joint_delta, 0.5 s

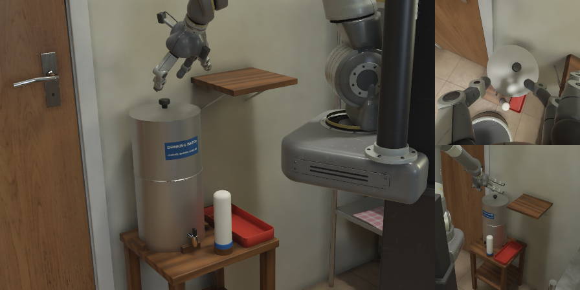R joints -34 10 -46 126 12 14 64, 614 -105 1012, 57 -16 -81, -6 -99 15, 70, tips 0 -48 176, 30 122 159, 0 45 178, -30 123 159. Torso joints 707. Base. Camera -351 1169 1356, 51 -80 -32, -84 -53 -3

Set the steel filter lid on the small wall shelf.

R542512527514628424530499t500500500i500503497m500500500r500502498 B500500500
